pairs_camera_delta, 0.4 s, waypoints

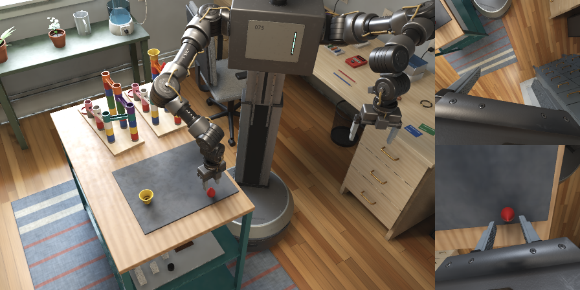R -26 162 1651, -3 70 71, 79 -42 45, 50. L 500 -23 1302, -3 71 70, 99 10 -6, 110. Base. Camera 1368, 3 -70 -71

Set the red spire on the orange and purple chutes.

R: position x=-1 y=+33 z=+34 rotation rx=-0.3 ry=+0.4 rz=+0.3 | L: position x=-1 y=+0 z=+0 rotation rx=+0.0 ry=+0.1 rz=-0.1 | base forward=+0 left=+0 turn_left=+0.0
